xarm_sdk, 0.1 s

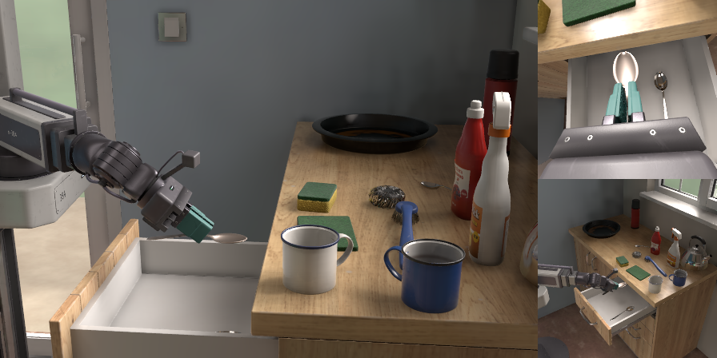R 496 -321 931, 77 -2 -63, -3 -100 0, 7. Base. Camera 662 -1426 1382, -4 95 -31, 100 4 0
arm.set_servo_cartesian([496.3, -321.0, 931.4, -179.8, -50.6, -1.6])
arm.set_gripper_position(63)
base.move(0.0, 0.0, 0.0)

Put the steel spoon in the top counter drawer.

arm.set_servo_cartesian([491.8, -330.9, 929.6, -180.4, -50.0, -3.0])
arm.set_gripper_position(0)
